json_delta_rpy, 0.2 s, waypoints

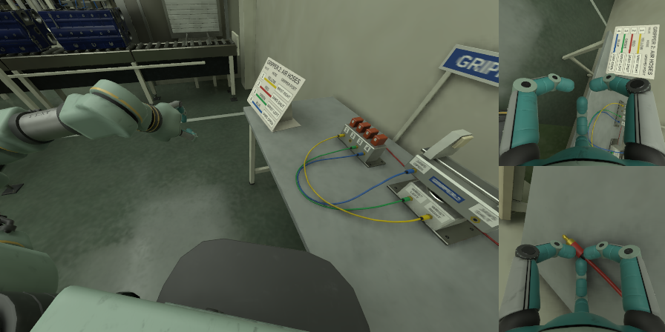R 111 -838 6, -54 -19 -82, 77 28 -58, 12, tips 0 -19 132, 11 5 133, -10 5 132. L 511 279 263, 77 0 -64, 64 0 77, 26, tips 0 21 133, 18 -11 132, -19 -10 132. Base. Camera 103 12 557, 68 10 -73, 15 -99 0

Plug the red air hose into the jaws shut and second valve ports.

{"right": {"position": {"x": -0.3, "y": 0.0, "z": -1.4}, "rotation": {"roll": 0.1, "pitch": 0.1, "yaw": 0.0}, "grip": 0.08, "thumb": {"thumb_x": 0.0, "thumb_y": 1.0, "thumb_z": 0.0}, "index": {"index_x": -1.0, "index_y": 1.0, "index_z": -1.0}, "middle": {"middle_x": 1.0, "middle_y": 1.0, "middle_z": 0.0}}, "left": {"position": {"x": -0.1, "y": -0.2, "z": 0.2}, "thumb": {"thumb_x": 0.0, "thumb_y": -0.1, "thumb_z": -0.1}, "index": {"index_x": 0.1, "index_y": -0.1, "index_z": -0.1}, "middle": {"middle_x": 0.4, "middle_y": 0.0, "middle_z": -0.1}}}
